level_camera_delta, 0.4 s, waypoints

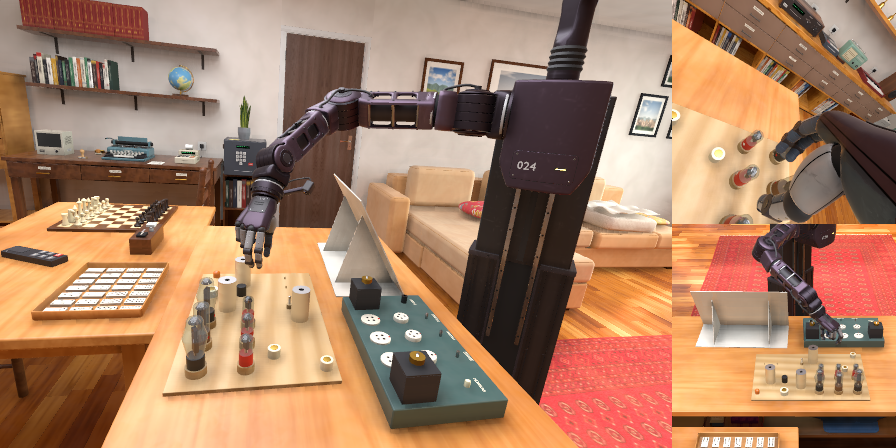R -124 275 666, 1 100 0, -20 1 -98, 43, tips 12 11 104, 20 67 105, 5 68 105, -8 33 55, -17 33 50. Base. Camera 1259, 2 28 96, 100 -8 0

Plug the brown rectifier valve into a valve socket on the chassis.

R443488472501553500500t500500500i500500500m500500500l500500500
